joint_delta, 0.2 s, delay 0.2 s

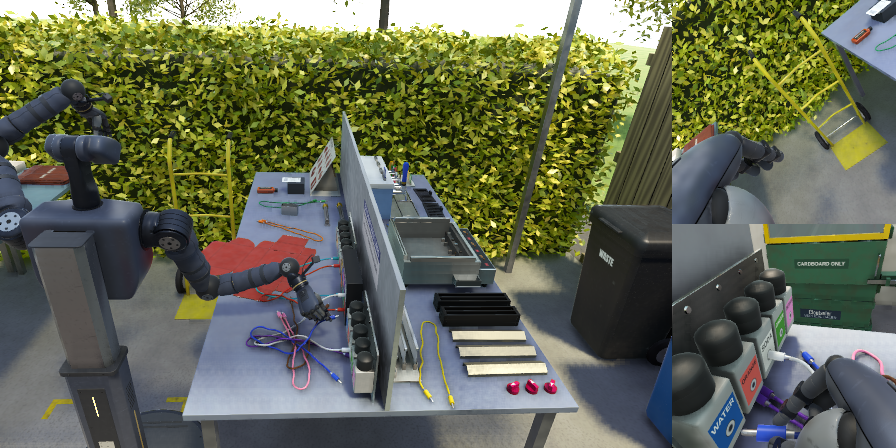R joints 22 6 86 106 -59 -72 98, 76 -714 99, 1 -66 -75, -100 0 -1, 0, tips 12 36 124, 16 57 125, 7 45 63, -10 43 56, -22 42 51. L joints 129 33 -83 85 91 -99 52, 530 143 589, 0 0 -100, -100 0 0, 96, tips 15 12 123, 21 -106 124, 4 -106 125, -13 -107 122, -28 -104 102. Torso joints 761. Base. Camera -1145 -632 1081, 89 -7 -45, -6 -100 4

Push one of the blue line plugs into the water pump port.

R504528515433486498526501t511526488i504475487m500500500r500500500l501500501 L500501500501500500499500 B500500500
